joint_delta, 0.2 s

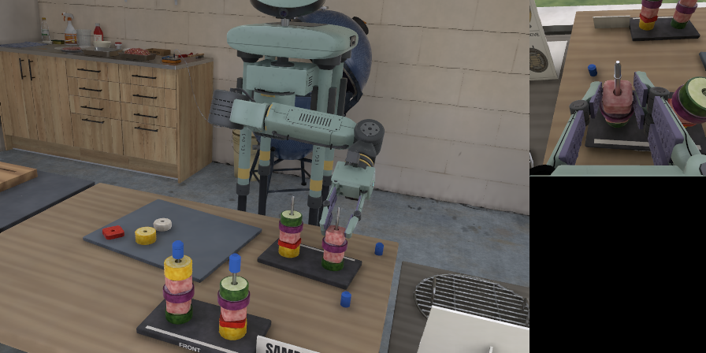R joints 9 107 -92 101 -130 93 98, 802 321 102, 83 -9 -55, -10 -99 0, 38. Torso joints 585. Base. Camera 1672 429 526, -89 -28 -35, -31 95 5

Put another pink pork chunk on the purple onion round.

R500500500500500500500513 B500500500
